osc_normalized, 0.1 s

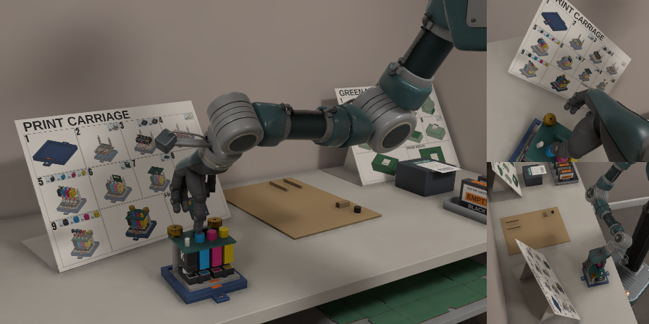R 501 -20 122, 10 -3 -99, 82 -56 11, 62, tips 18 6 125, 24 84 125, 6 84 125, -10 40 66, -21 39 59. Base. Camera 54 692 445, 42 -87 -26, -90 -44 1

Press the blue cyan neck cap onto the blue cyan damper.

[0.000, -0.001, 0.003, 0.000, 0.000, 0.000, -0.26, -0.009, 0.009, -0.002, 0.000, 0.000, 0.000, 0.000, 0.000, 0.000, 0.000, 0.000, 0.000, 0.000, 0.000, 0.000, 0.000, 0.000, 0.000]
